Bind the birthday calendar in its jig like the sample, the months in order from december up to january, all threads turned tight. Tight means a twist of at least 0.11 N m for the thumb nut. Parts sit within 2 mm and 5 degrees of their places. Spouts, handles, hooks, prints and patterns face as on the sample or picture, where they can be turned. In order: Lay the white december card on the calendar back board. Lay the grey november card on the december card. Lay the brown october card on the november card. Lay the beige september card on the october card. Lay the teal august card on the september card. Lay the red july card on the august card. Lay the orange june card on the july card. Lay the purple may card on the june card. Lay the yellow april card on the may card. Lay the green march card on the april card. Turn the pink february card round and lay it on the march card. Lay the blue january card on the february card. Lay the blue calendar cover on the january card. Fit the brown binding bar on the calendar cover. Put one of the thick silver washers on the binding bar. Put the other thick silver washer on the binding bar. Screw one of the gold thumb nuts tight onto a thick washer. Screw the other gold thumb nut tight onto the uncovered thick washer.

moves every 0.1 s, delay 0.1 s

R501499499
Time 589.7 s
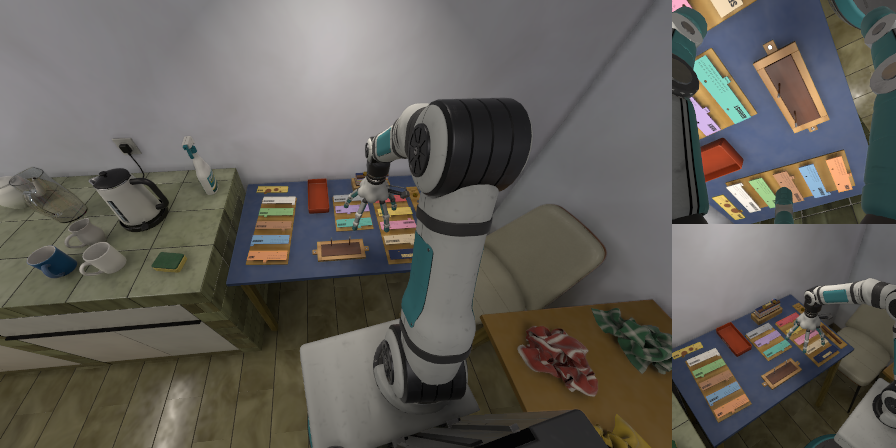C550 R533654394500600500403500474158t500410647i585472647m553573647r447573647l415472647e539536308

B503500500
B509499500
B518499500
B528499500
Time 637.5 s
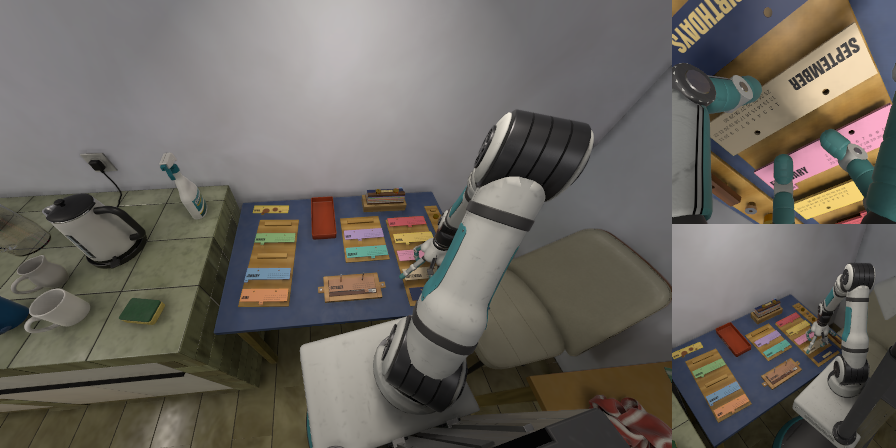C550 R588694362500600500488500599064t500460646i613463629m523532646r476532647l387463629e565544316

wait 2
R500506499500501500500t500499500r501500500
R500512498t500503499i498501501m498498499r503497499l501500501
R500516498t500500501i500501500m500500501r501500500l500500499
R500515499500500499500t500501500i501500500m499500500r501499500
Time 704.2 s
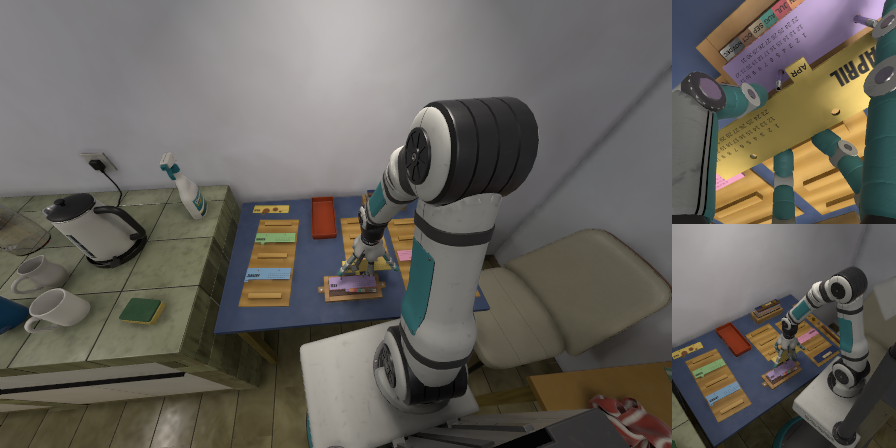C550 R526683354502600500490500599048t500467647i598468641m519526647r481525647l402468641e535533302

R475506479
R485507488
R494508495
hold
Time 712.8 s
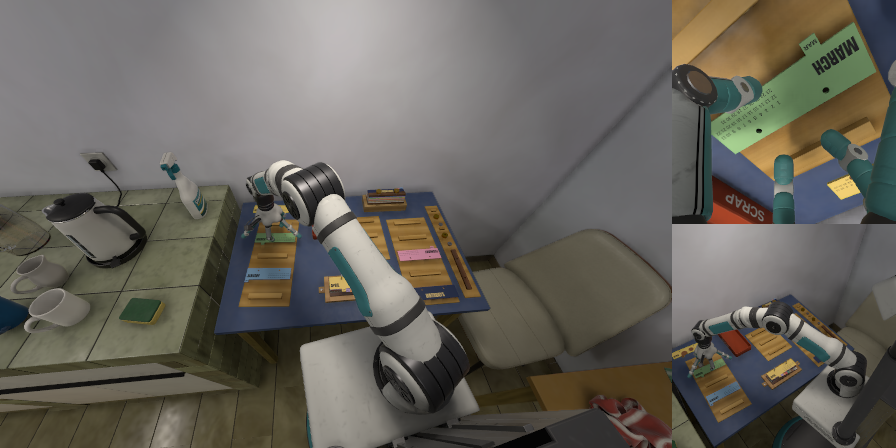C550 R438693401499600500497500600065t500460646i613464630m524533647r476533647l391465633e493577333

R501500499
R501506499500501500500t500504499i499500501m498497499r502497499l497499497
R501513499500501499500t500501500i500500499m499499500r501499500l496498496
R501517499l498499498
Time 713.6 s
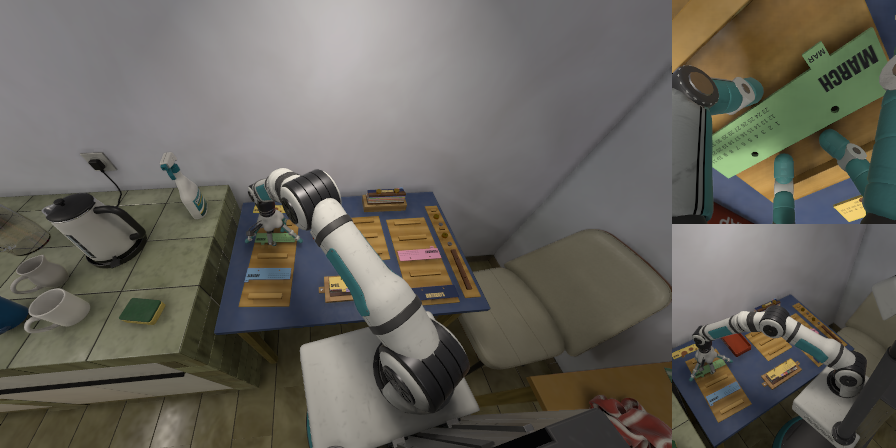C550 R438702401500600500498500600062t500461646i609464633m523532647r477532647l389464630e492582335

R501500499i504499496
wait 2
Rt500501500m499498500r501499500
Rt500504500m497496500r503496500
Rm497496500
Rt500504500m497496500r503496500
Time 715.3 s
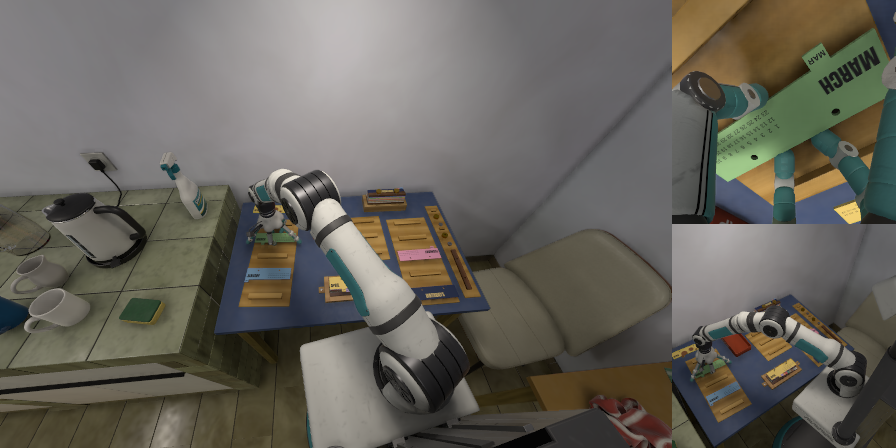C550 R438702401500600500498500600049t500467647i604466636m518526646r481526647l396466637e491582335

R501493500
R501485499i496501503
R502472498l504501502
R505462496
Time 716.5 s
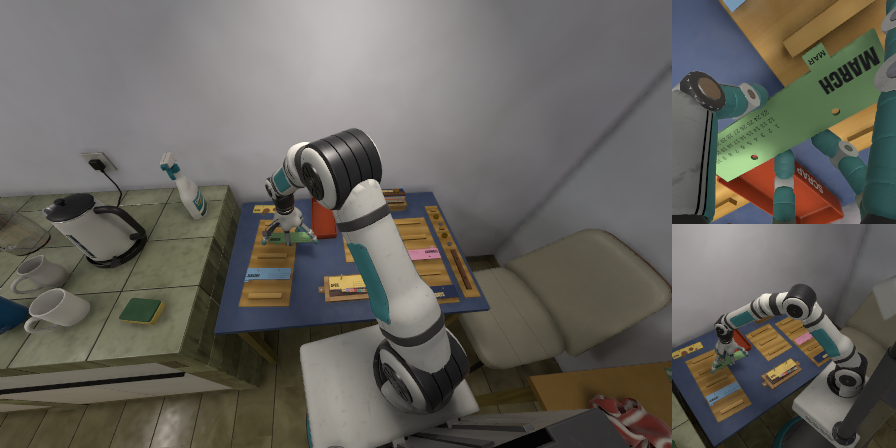C550 R462682385499600500496500600049t500467647i599468640m518526647r481526646l404469642e507552322

R545499469500499499500i498501501m499495499r501496499
R545499470500499500500
R544499470499499500500i497501502
R544499470
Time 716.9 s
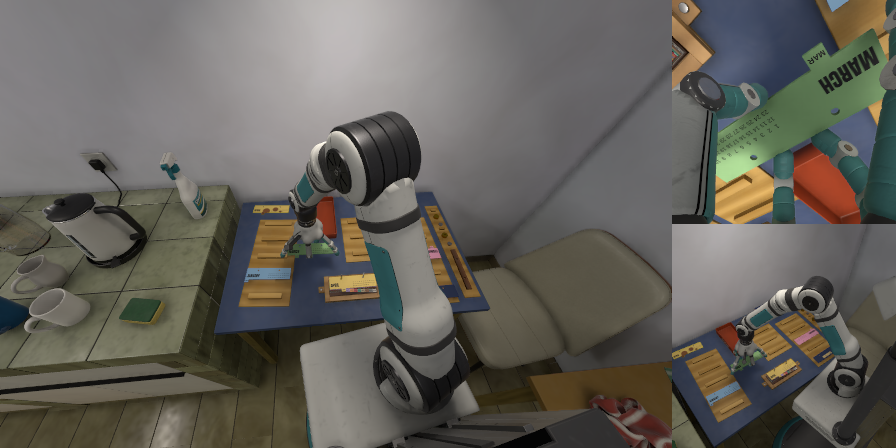C550 R484682371500600500494500600049t500467647i598468641m519526647r481526646l404469642e519541312

R545499470500499499500
R545499469
R544499470499499500500
R542500472499499500500
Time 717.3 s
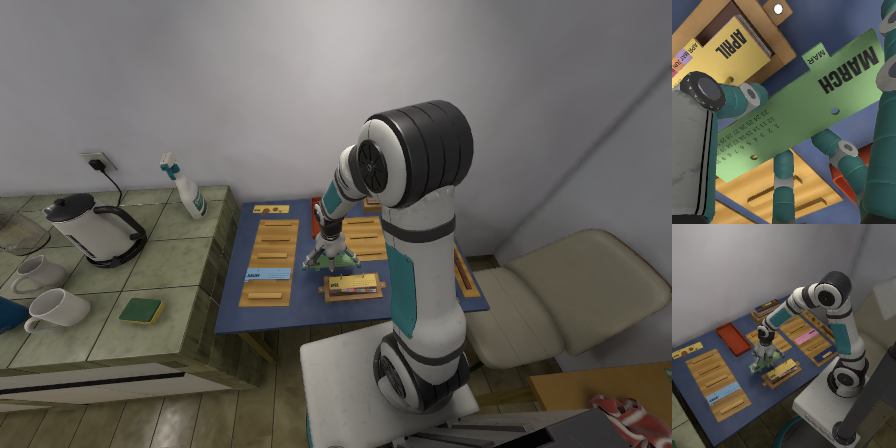C550 R501682359500600500493500600049t500467647i596469642m519526647r481526646l404469642e526536306

R535503476
R527506481500499499500
R516508489
R507507496
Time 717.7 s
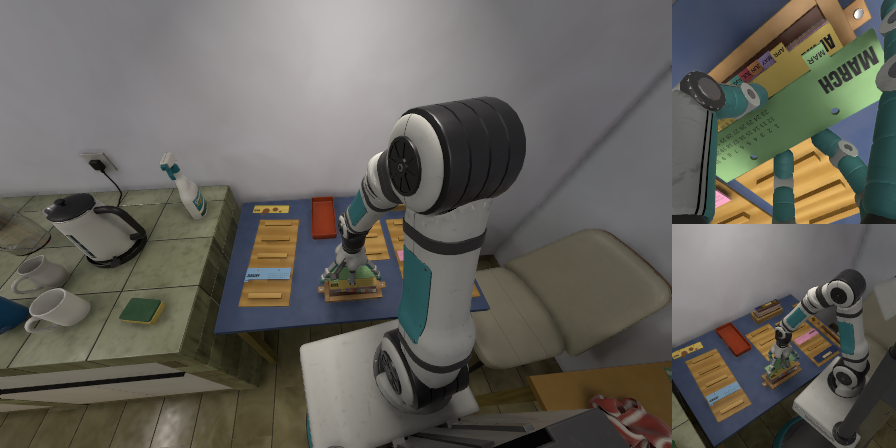C550 R517684349500600499491501600049t500467647i596469642m519526647r481526646l404469642e532533301

R503504499
R501501499
hold
hold
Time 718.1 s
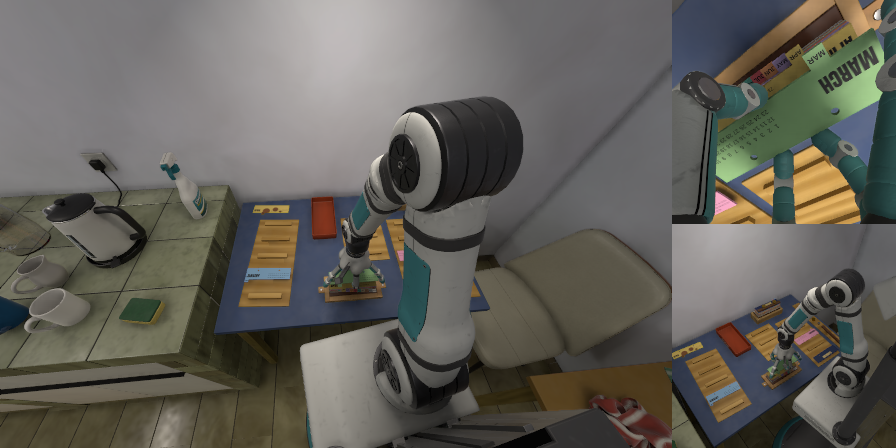C550 R518685348501600499491501600049t500467647i596469642m519526647r481526646l404469642e532533302

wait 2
R501500500
hold
R501500500
hold
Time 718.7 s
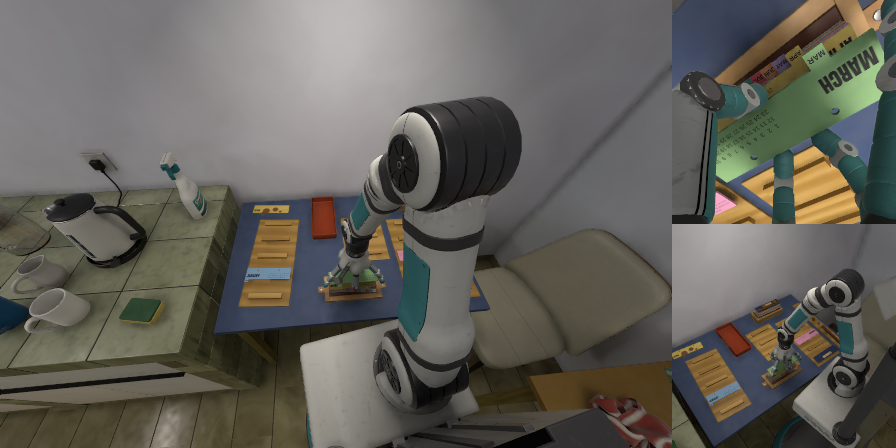C550 R518686348501600499491501600049t500467647i596469642m519526647r481526646l404469642e532534302

hold
R501501500500500501500
R502502501500499502500
R502503500
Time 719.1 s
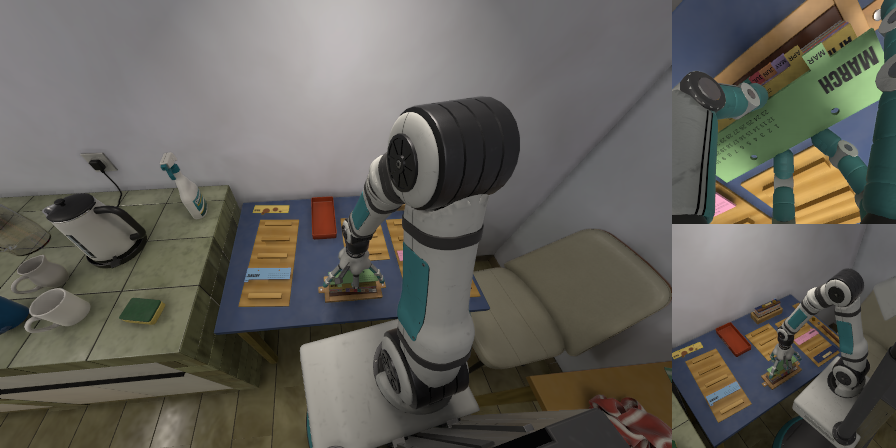C550 R518686348500600499491501600049t500467647i596469642m519526647r481526646l404469642e532534303

R501503499
R501503499
R501502500
R501501500
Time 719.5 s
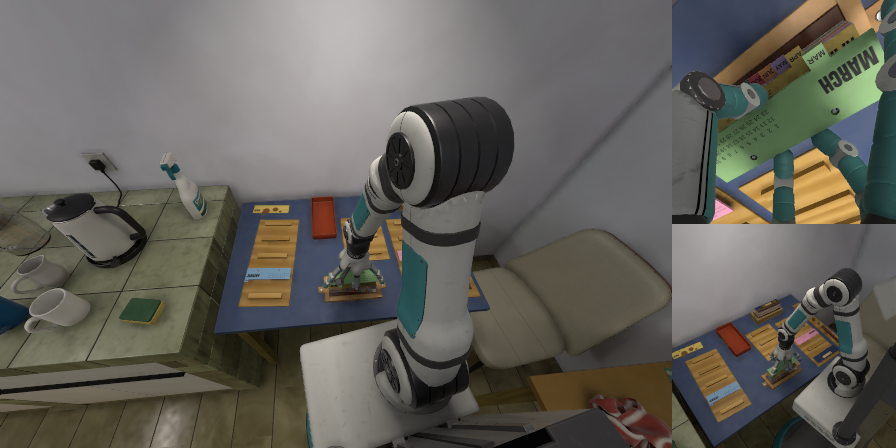C550 R518688349499600499491501600049t500467647i596469642m519526647r481526646l404469642e532534304

hold
hold
R501505499
R501511498
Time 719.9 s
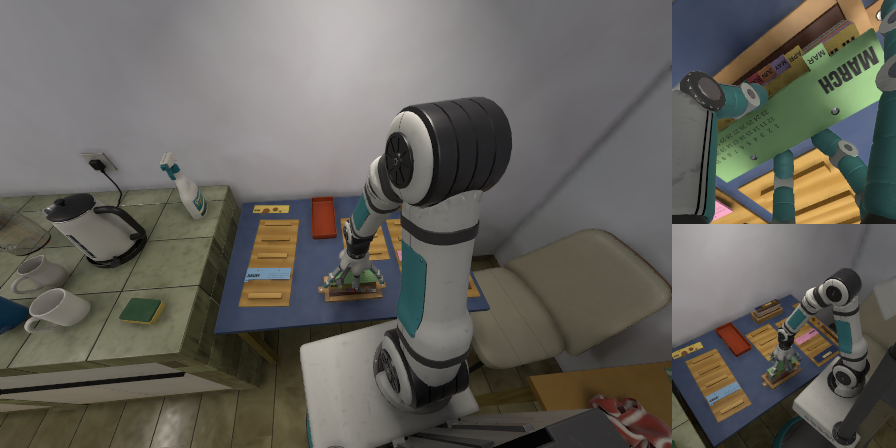C550 R518688349499600499491501600049t500467647i596469642m519526647r481526646l404469642e532535305

R501514499
R501514499
R501511499
R501506499
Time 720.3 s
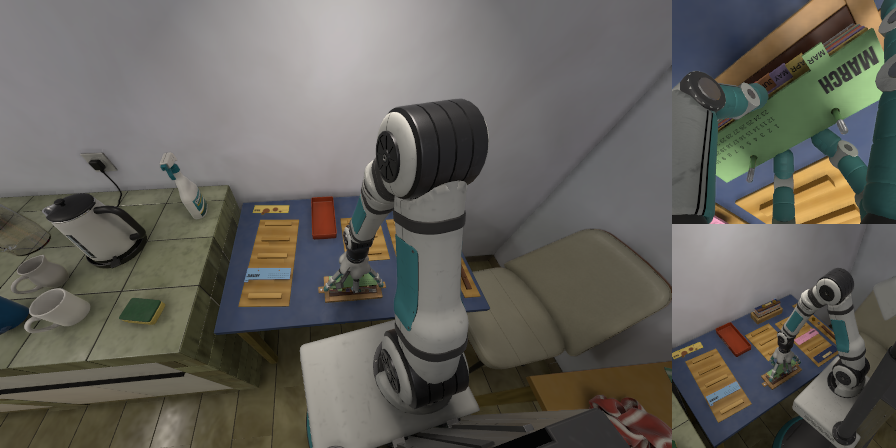C550 R518695348499600499491501600049t500467647i596469642m519526647r481526646l404469642e530538312

R501502499
hold
hold
Rt500503499m499497499r500498500
Rt500500499m500499500r500499500
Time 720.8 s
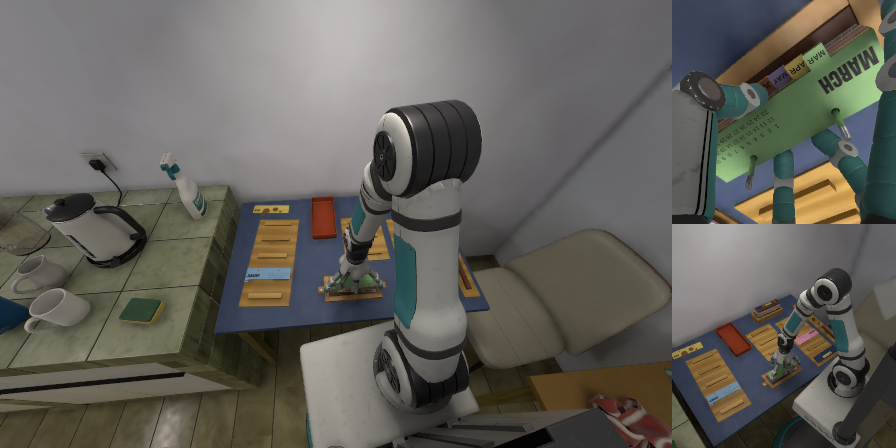C550 R518696348499600499491501600049t500467647i596469642m519526647r481526646l404469642e530538312

Rt500499500m500501500r500501500
Rm501501500r500501500
Rt500499500m501501500r499501500
Rm501501500r499501500
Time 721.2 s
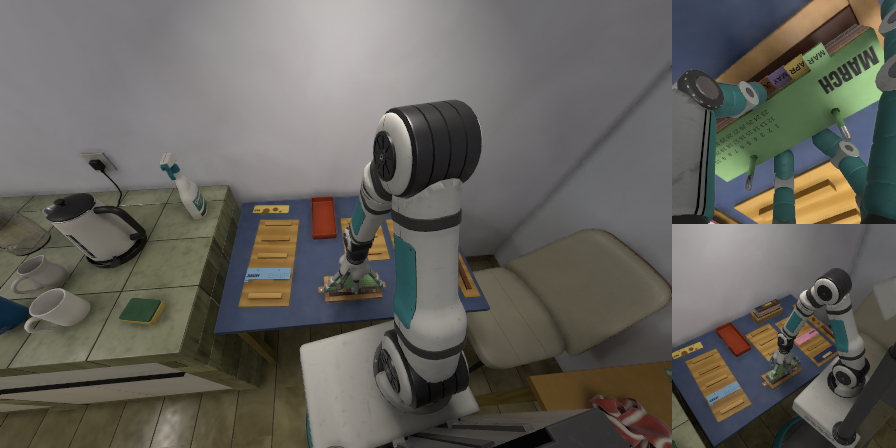C550 R518696348499600499491501600051t500465647i596469642m519527647r480527647l404469642e530538312

Rt500494500i501500499m503504500r497504500l499500499
Rt500493500i508497494m504505500r496505500l491497494
Rt500493500i512496491r497504500l487496491
Rt500499500i511496492l487496491
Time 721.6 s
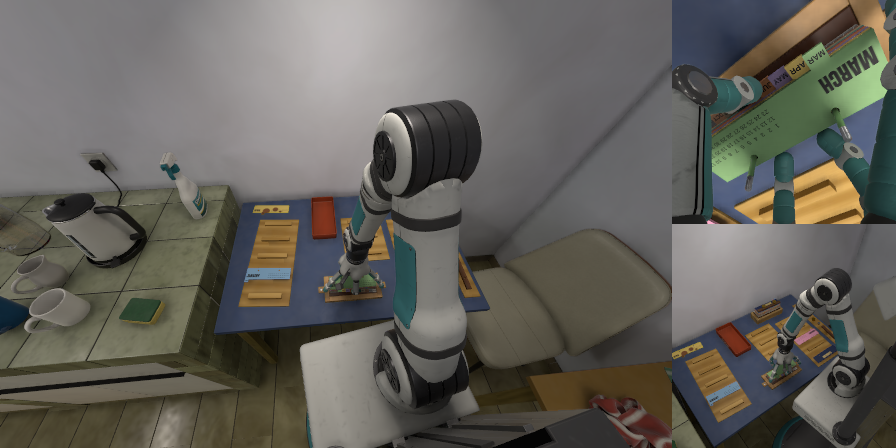C550 R518696348499600499491501600062t500459647i600467639m522531647r477531647l400467638e530539312

Ri508497494
Rt500502500i506498495l495498496
hold
hold
hold
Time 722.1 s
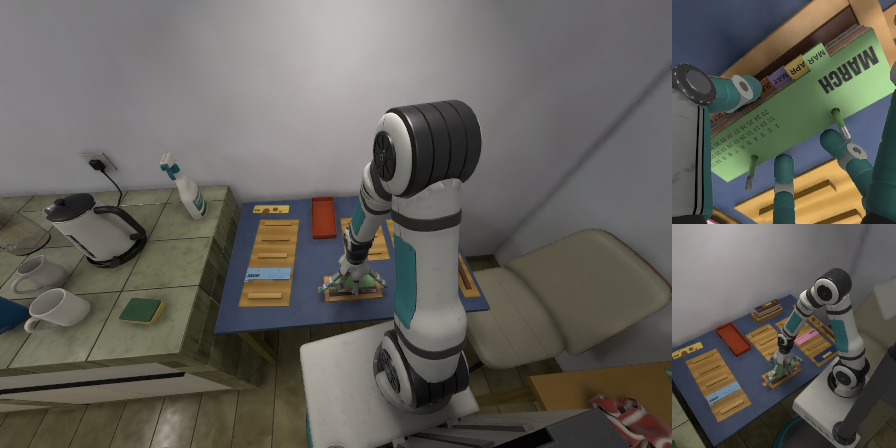C550 R518696348499600499491501600064t500460646i612463630m523532647r476532647l388463630e530539312

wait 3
R501494499
R501484499
R501474499l500500499
R501466499
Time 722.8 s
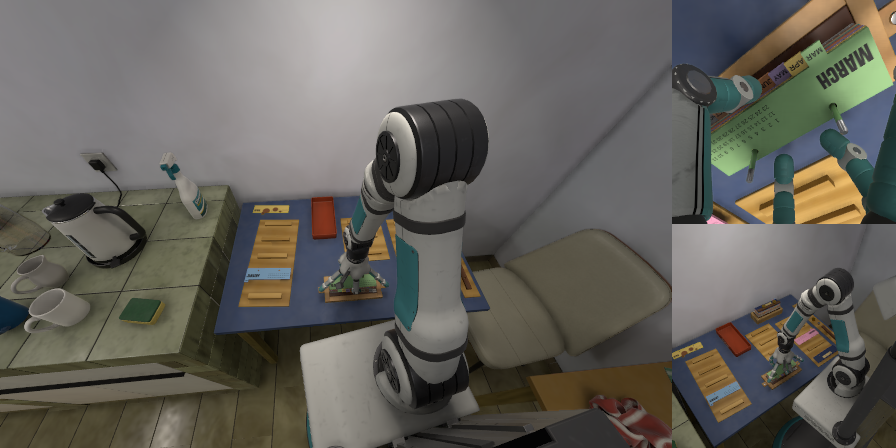C550 R518691348499600499491501600064t500460646i612463629m523532647r476532647l388463630e532535306

R506467502500505501500l499500499
R515475506500513500500
R524485510500522500500l498499498
R528493513500529500500l496499496
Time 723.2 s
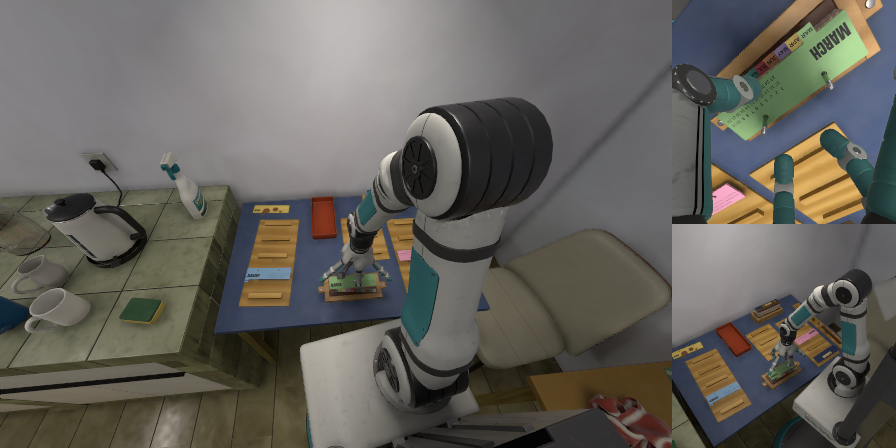C550 R522679350499600499504501600064t500460646i612463629m523532647r476532647l390464632e537531296

R530498513499534500500
R530500512499535500500
R530500513500535499500
R530500513500535499500
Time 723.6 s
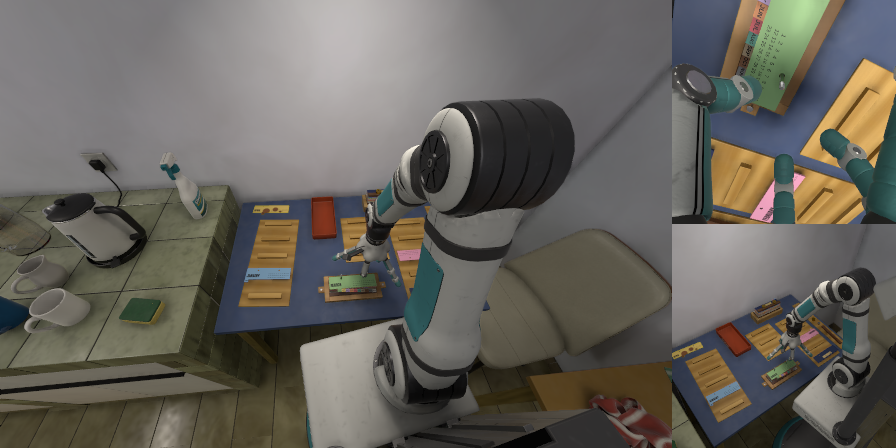C550 R534678356498600499552502585064t500460646i612463629m523532647r476532647l389464631e540532299

R530499512500535499500
R530499512500535499500
R530500512500535500500
R530500513500535500500
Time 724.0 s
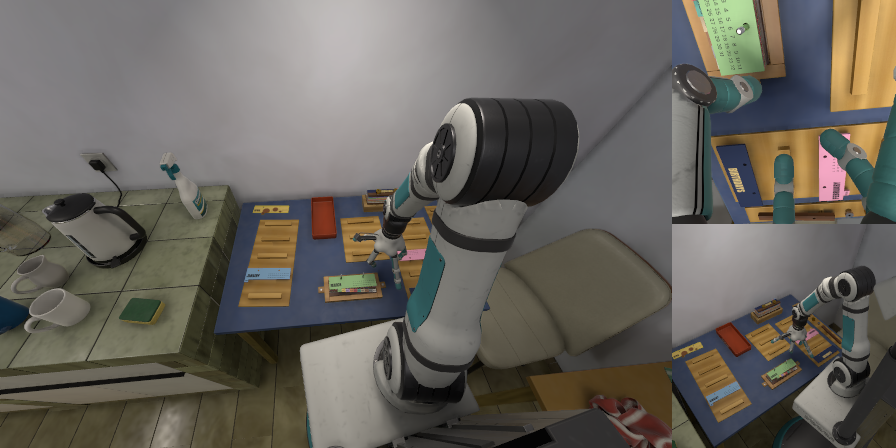C550 R546678361498600500585501553064t500460646i612463629m523532647r476532647l389464631e544533302

R530499513500535499500
R529499512500535499500
R529499512500535500500
R530500512500535500500
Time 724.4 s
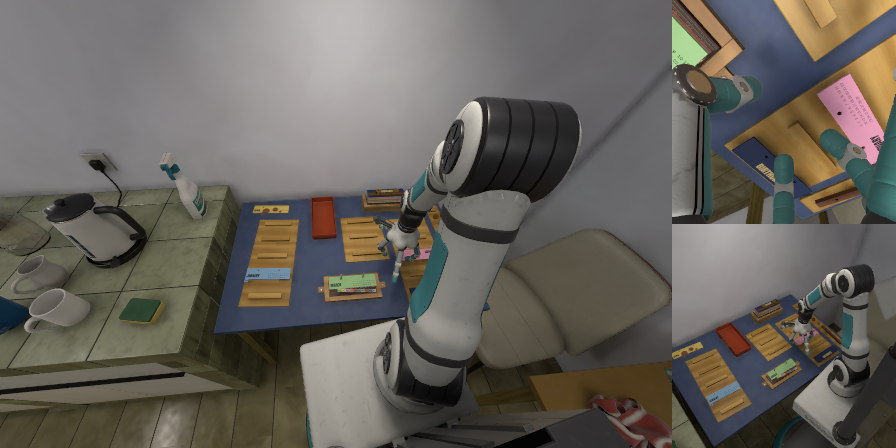C550 R558678367499600500600501502064t500460646i612463629m523532647r476532647l389464631e548535306

R530500513500535499500
R529501512499535499500
R528503512500535499500
R528506512500535499500
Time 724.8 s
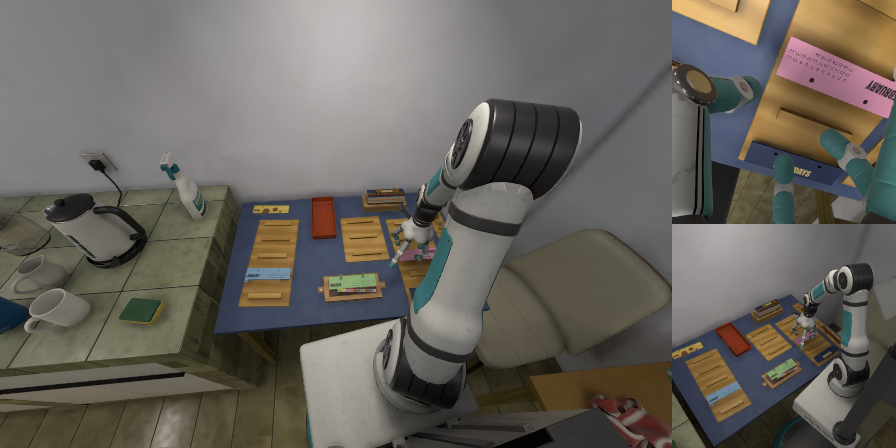C550 R571679373499600500587501450064t500460646i612463629m523532647r476532647l389464631e554538311

R527510511500535500500
R525515510500535500500
R520521508500535499500
R513525505500534499500
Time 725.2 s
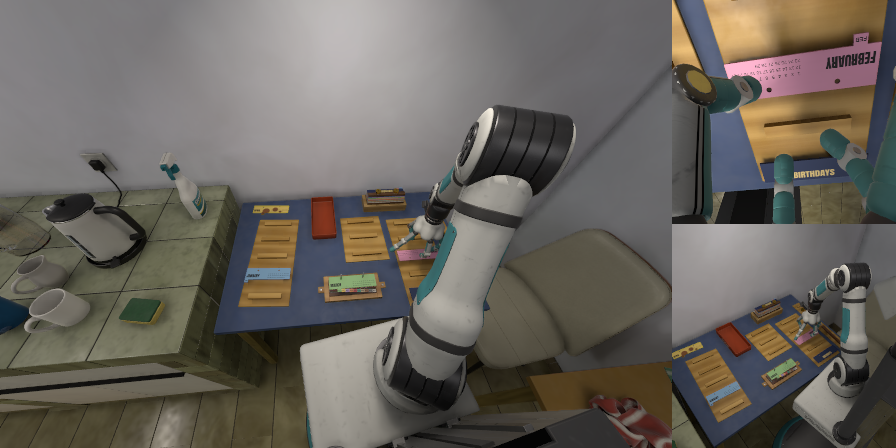C550 R584684379499600500544500410064t500460646i612463629m523532647r476532647l389464631e561544319

R507523502500527499500
R502517500500516499500
R500509499501508500500
hold
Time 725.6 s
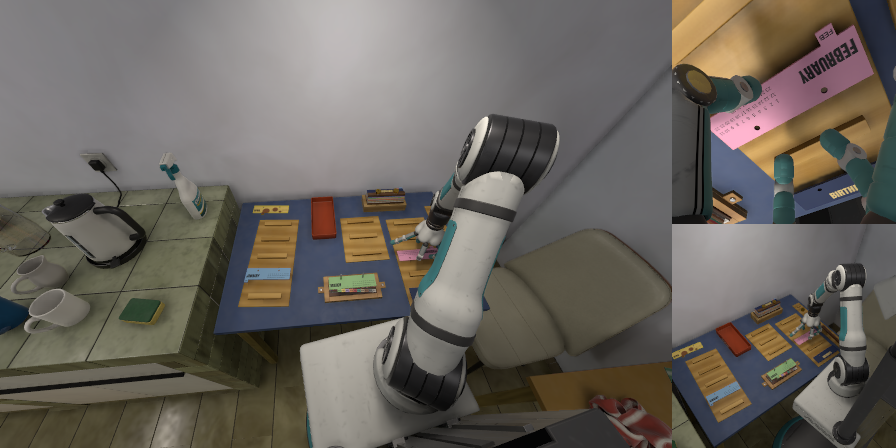C550 R586693380500600499512499401064t500460646i612463629m523532647r476532647l389464631e563549324

R500500499500500500500
hold
hold
hold
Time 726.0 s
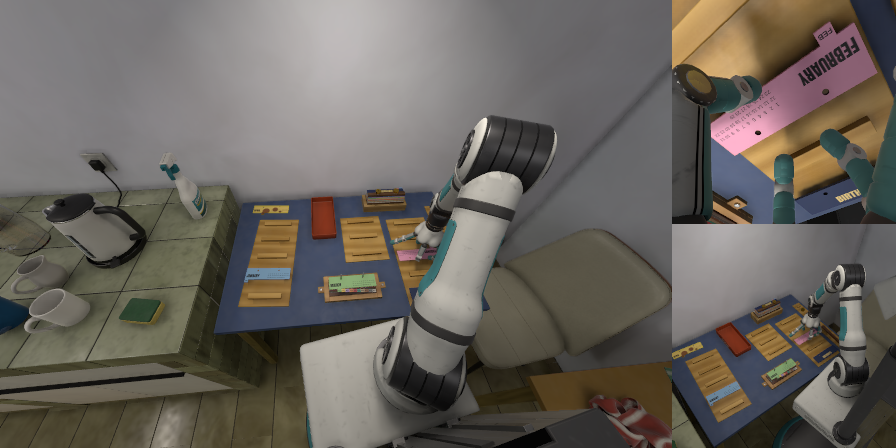C550 R586694380500600500510500400064t500460646i612463629m523532647r476532647l389464631e564549325

hold
R499499498
hold
hold
hold
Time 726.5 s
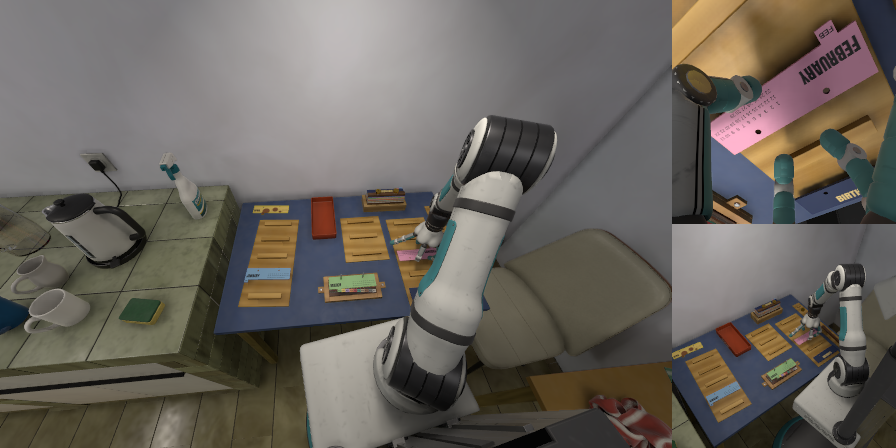C550 R586694380500600500510500400064t500460646i612463629m523532647r476532647l389464631e564549324

R500505500t500501500m500499499r501499499
R500512500
R500516500501500499500
R500515500
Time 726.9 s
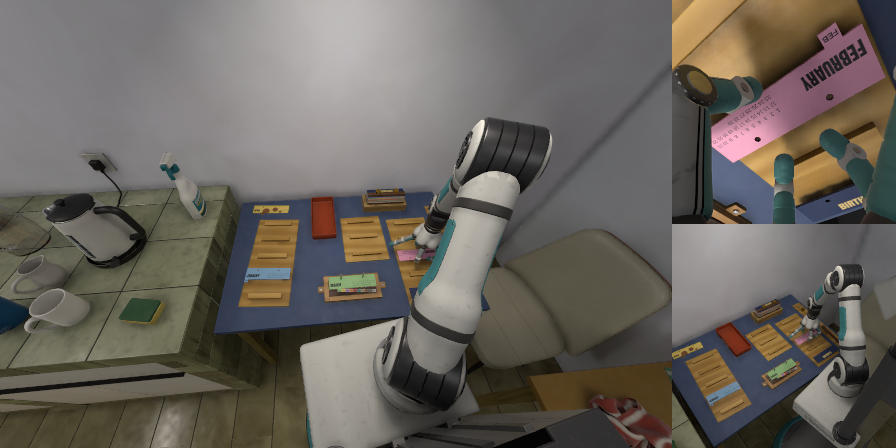C550 R586699380500600500510500400062t500461646i612463629m523531646r477531646l389464631e565552327

R500511498500500500500
R500506499
R500503499
hold
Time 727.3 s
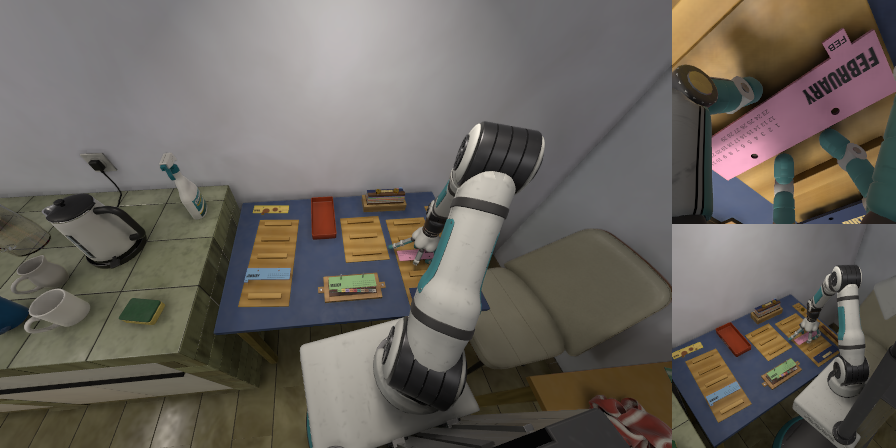C550 R586702380500600500510500400062t500461646i612463629m523531646r477531646l389464631e565554329

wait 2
Rt500503500m498498500r501498500l498499498
Rt500504500m497497500r502497500
Rt500504500
Rt500504500m497497500r502497500
Rt500504500m498497500
